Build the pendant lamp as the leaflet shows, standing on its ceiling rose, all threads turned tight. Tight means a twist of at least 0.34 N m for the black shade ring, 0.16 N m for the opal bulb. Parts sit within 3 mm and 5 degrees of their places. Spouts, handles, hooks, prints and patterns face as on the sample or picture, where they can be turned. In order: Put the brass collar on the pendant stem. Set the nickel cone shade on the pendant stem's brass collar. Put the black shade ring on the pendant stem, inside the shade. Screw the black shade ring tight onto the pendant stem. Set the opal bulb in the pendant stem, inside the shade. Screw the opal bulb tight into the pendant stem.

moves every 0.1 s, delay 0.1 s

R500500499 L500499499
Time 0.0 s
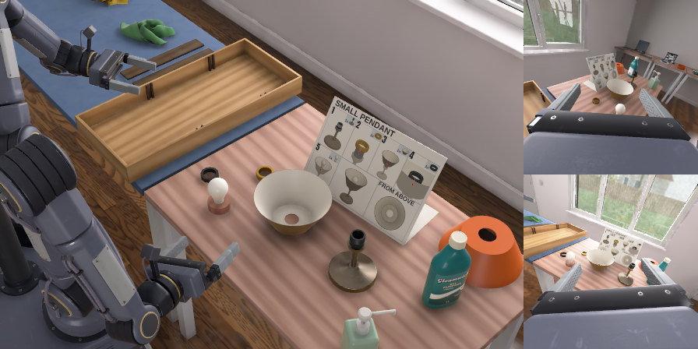C544 R474746456550517585584466457110e418663418 L428750593596515477478489403110e352676568

B502498495
B507493482
B513485464
L502500499 B519478448
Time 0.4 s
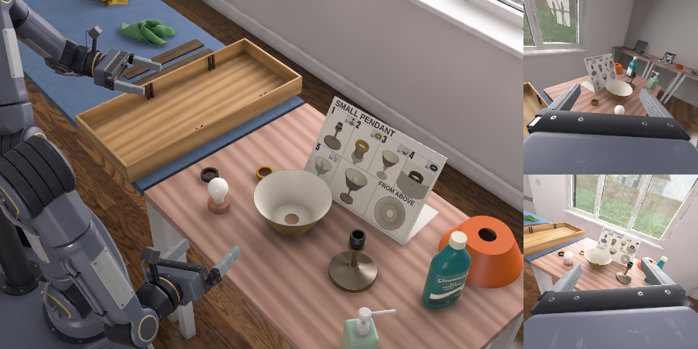C544 R475746452553517583582466454110e419663417 L434750591595514474475489404110e356676568

B523473438
B525470432
B524471433
R498499500 B522473437
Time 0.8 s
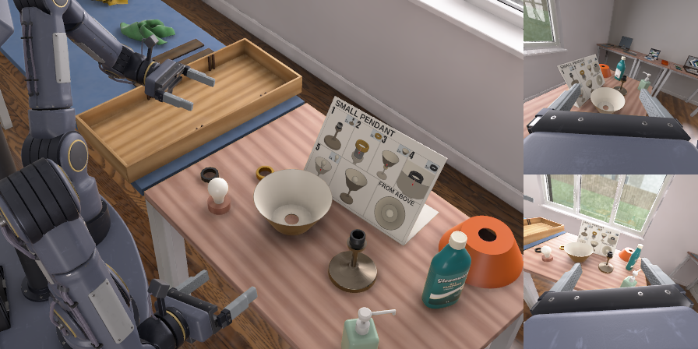C544 R484746430567517572573466440110e422663406 L469750573589515457458489410110e385676566

B518479451
L497499500 B513486466
B506494484
R498499501
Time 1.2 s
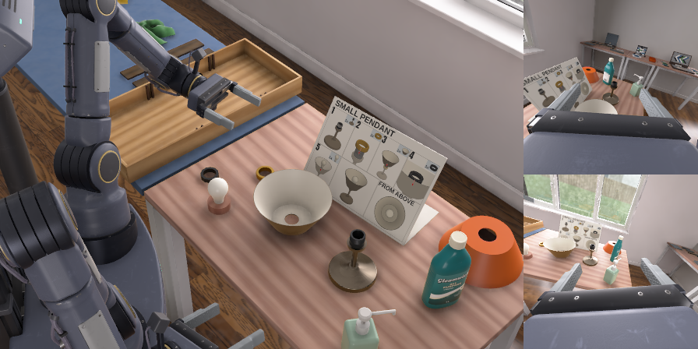C544 R488746412576517563565466432110e423663396 L491750556583515446447489416110e410676559

hold
hold
hold
hold
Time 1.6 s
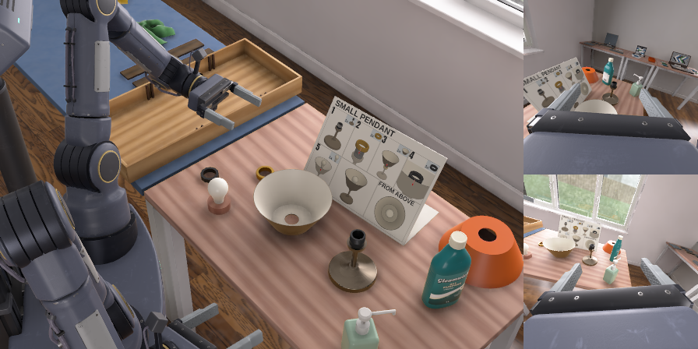C544 R487746413576517563564466431110e422663396 L491750557583515446447489416110e411676559

hold
hold
L500511505501497504470
L501524511503494509500
L503539517505490514500
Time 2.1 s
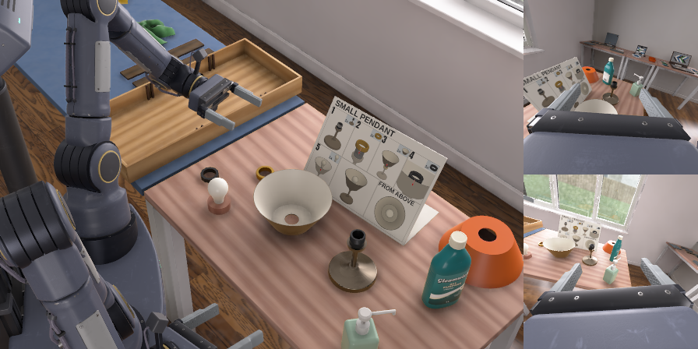C544 R487746412576517563565466431110e423663396 L491752557583517447448489415110e411676559

L503549522506488518500
L503557526506485520500
L502557528507484520500
L501559528508482521500
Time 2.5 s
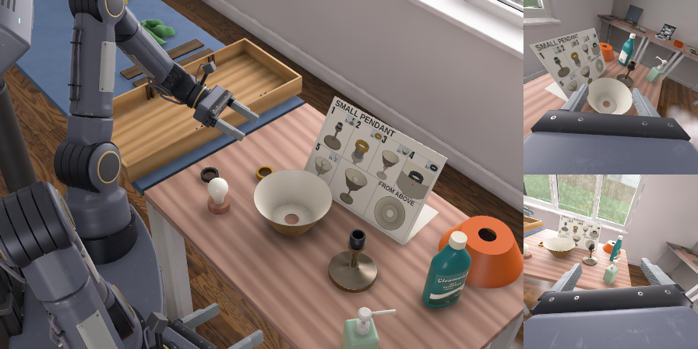C544 R487746413576517563565466432110e423663396 L493770566584539463466486407080e415679563

L502558528508482520500
L501558528508482520500
L501556528508482519500
L502549523507485515500
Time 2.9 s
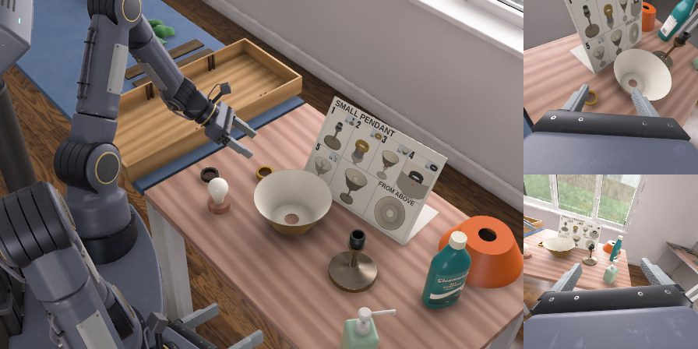C544 R487746413576517563565466431110e423663396 L494795578575565489494490401080e423685568

L504544518505488512500
L508537512504492508500
L511529508503495504500
L511521505
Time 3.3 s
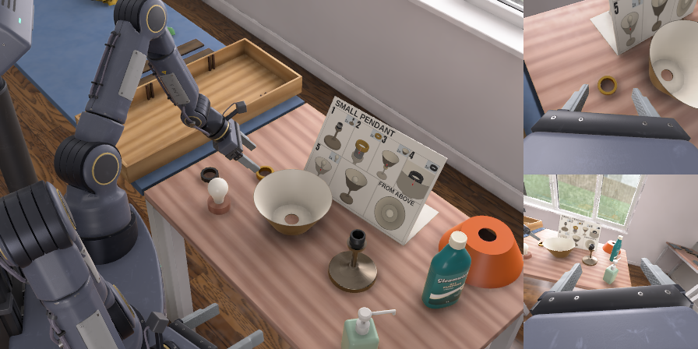C544 R487746413576517563565466432110e423663396 L496814585563577506512498401080e435695572

L508514503
L504506500
L501502500
L500499500
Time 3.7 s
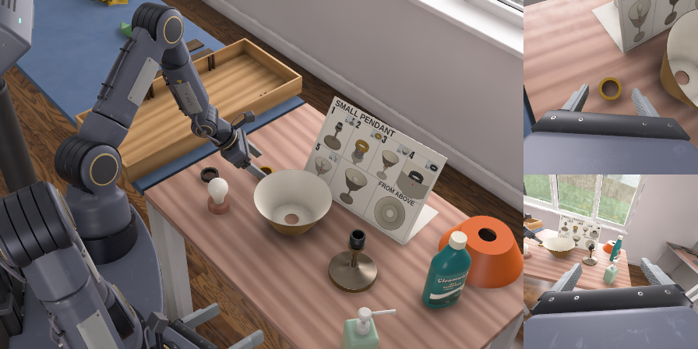C544 R487746413576517563565466432110e423663396 L500821587562578508514500401080e442700573

hold
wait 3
L498498499
hold
hold
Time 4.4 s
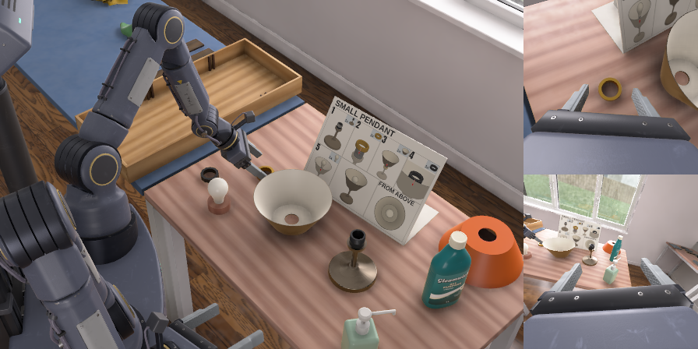C544 R487746413576517563565466432110e423663396 L500821587562578509514500401080e442700573

hold
L504507500
L509514501
L510516500
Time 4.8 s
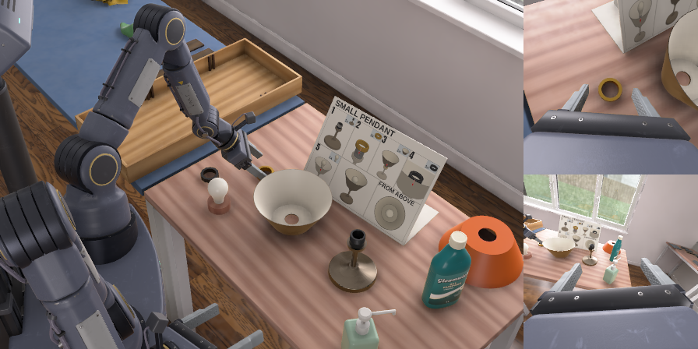C544 R487746413576517563565466431110e423663396 L501823587562578509514500401080e443701573

L507512501
L503506500
hold
hold
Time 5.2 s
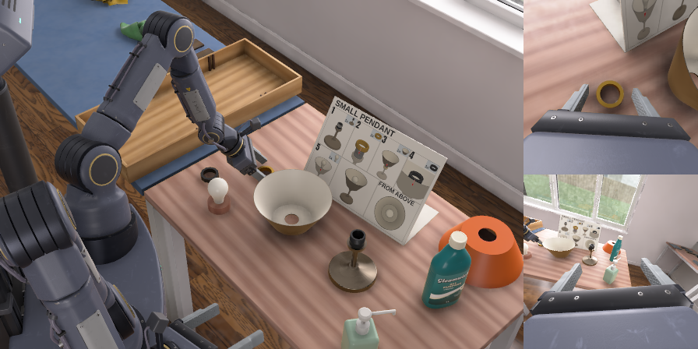C544 R487746413576517563565466432110e423663396 L503827587562578509514500401080e447706574

L499499499500500500460
L499499499500500500460
L499499499500500500460
L499499500500500500460
L500499500500500500460
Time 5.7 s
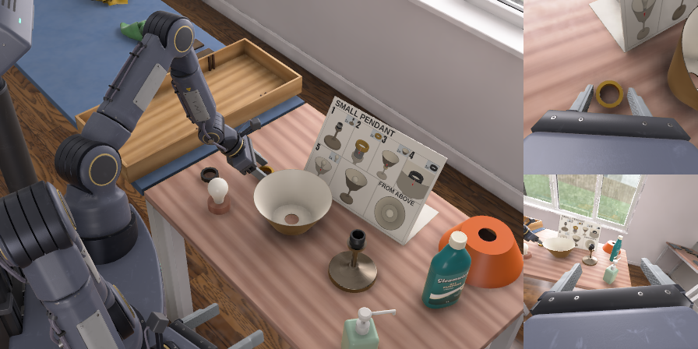C544 R487746413576517563565466432110e423663396 L503827587562578509514500401051e447706574

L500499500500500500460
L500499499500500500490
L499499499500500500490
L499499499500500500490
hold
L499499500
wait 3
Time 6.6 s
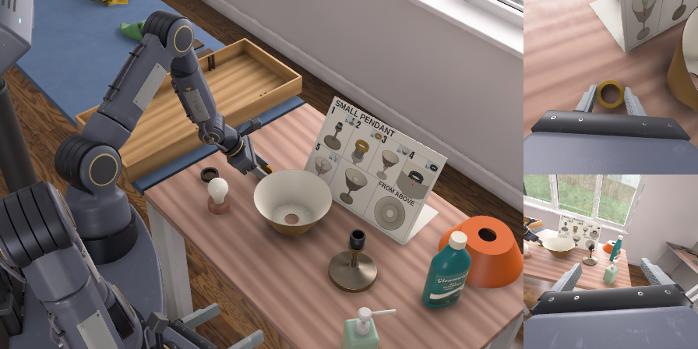C544 R487746413576517563565466432110e423663396 L503827587562578508514500401050e447706574

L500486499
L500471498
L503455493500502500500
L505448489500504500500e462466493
